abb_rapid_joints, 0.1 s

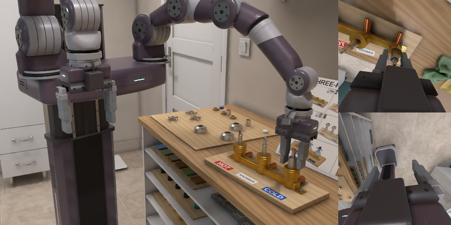R joints 3 2 34 113 0 31 -3, 359 -206 260, 0 0 -100, 0 -100 0, 94. L joints 10 64 18 53 0 45 83, 574 275 96, -1 0 -100, 100 4 -1, 38. Torso joints 856. Base. Camera 1013 -526 491, -74 61 -29, 64 77 -1
T_ROB_R: MoveAbsJ [3.4,2.1,33.5,113.0,-0.1,31.4,-3.4], vmax, fine, tool0;
T_ROB_R: g_MoveTo 94.0;
T_ROB_L: MoveAbsJ [9.5,63.7,18.4,52.8,-0.2,45.4,83.0], vmax, fine, tool0;
T_ROB_L: g_MoveTo 38.4;
Set_torso [856.2];
Set_base [0.0,0.0,0.0];

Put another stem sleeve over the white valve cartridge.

T_ROB_L: MoveAbsJ [9.5,62.8,18.4,53.3,-0.2,45.8,83.0], vmax, fine, tool0;
Set_base [-0.1,0.0,0.0];
